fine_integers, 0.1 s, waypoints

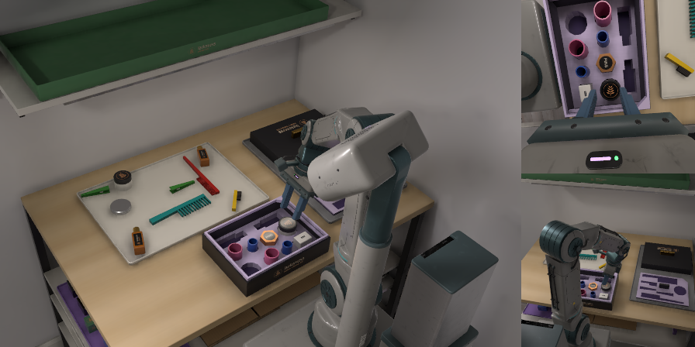R 354 -72 96, 1 29 -96, 100 -4 0, 42. Base. Camera -473 721 1145, 60 -49 -63, -61 -79 4
35424,-7192,9616,-21099,-20213,-3119,4226,0,0,0

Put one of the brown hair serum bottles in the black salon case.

45114,-6895,9426,-22131,-19530,-2917,5767,-6,-1,5
